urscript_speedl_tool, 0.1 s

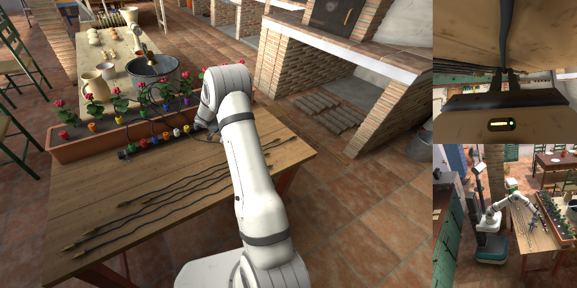R 132 623 610, 80 58 -14, 17 0 99, 13. Base. Camera 1446, 0 71 70, 100 0 0

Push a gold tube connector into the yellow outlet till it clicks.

speedl(in_tool([-0.147, 0.002, -0.116, -0.01, 0.65, 0.07]), a=5)
rq_move(255)
set_base([0.000, 0.000, 0.00])
